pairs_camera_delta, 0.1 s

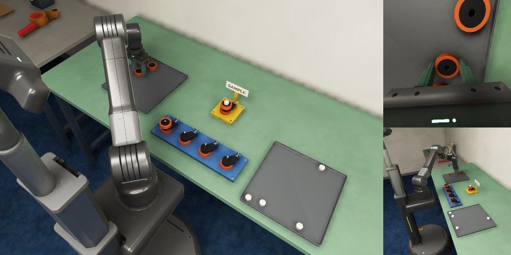R -266 -289 1472, -1 63 77, -81 -45 36, 47. Base. Camera 982, 1 -63 -78

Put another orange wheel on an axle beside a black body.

position x=+0 y=-7 z=-11 grip=-12 | base forward=+0 left=+0 turn_left=+0.0
